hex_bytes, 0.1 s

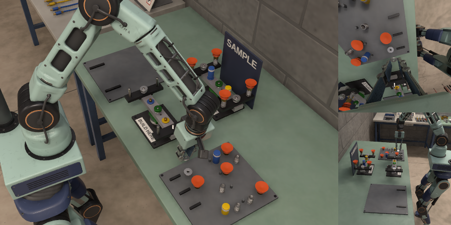R 47 963 758, -13 96 23, -86 0 -50, 23. Base. Camera 1935, 0 72 70, 100 0 0

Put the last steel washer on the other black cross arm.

6BD7B38138027337FEDFA800800800
